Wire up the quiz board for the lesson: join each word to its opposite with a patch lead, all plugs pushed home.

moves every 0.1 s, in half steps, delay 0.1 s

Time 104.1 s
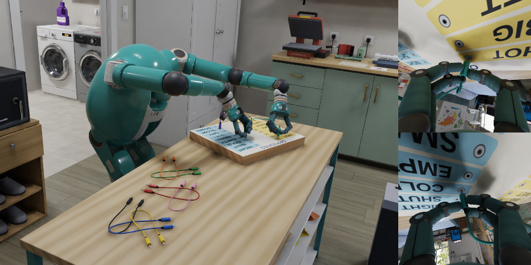C521 R563662670555583489544482588004t500487630i512510631m488506630e484596620 L601661678495579439596521519002t500512630i512490632m488495629e556620771

R500504500t500520485i500479483m500488492 L500504500t500484489i500516491m500509494
R500508500t500521484i500477482m500489493 L500506500m500508495
R502510498t500521485i500476482m500494497 L500508500t500484489i500517490
R502510500t500519486m500492494 L500510498t500484488i500518489m500505497
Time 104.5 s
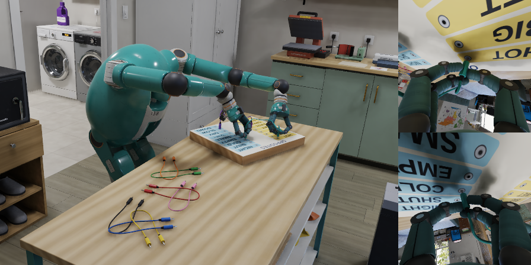C521 R563662670555583489544482588000t500489629i512511631m488499626e484597620 L601661678495579439596521519000t500511630i512489632m488501626e556620771

R500512500500500500500 L498512498t500481486i500520488m500507496
R500514500 L498514500t500480484i500522486m500509494
Lt500479484i500523486
Lm500509494
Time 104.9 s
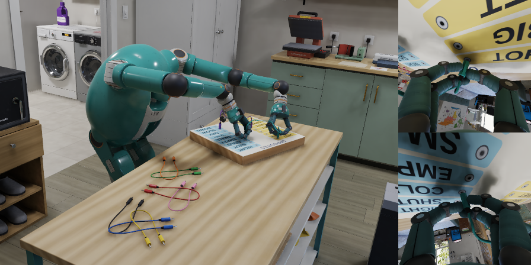C521 R564664670556582489544482588000t500490629i512511631m488498626e484597620 L601662678495579439596520519000t500510630i512489632m488502626e556621771

Lt500479483
L498508500
hold
hold
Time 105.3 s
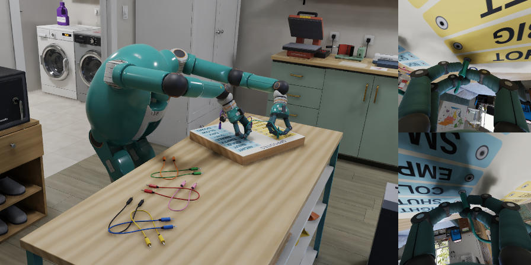C521 R564664670556582489544482588000t500490629i512511631m488498626e484597620 L601662678496579439596520519000t500510630i512489632m488503627e556621770

Rt500510494i500486492m500496497 Lt500489493i500513494m500504497
Rt500500501i500499500m500499500 Lt500500499i500501500m500501500
Rt500498500i500501500m500502500 Lt500502500i500499500m500499500
R500508500t500497500i500503500m500503500 Lt500503500i500497500m500497500
Rt500496499i500504500m500505499 Lt500504500i500496500m500495500
Rt500493501i500508500m500514502 Lt500507500i500492499m500485502
